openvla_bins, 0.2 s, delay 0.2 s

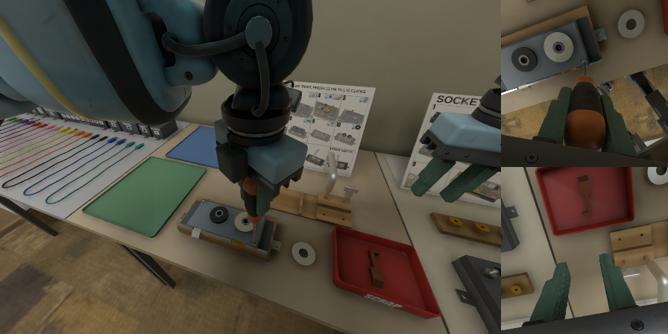R 308 39 278, 0 76 65, -96 -19 22, 32. L 7 51 266, 1 75 66, 64 50 -58, 29. Base. Camera 419, 0 -76 -65

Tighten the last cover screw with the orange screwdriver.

128 128 128 128 128 128 75 128 128 128 128 194 185 0 128 128 128
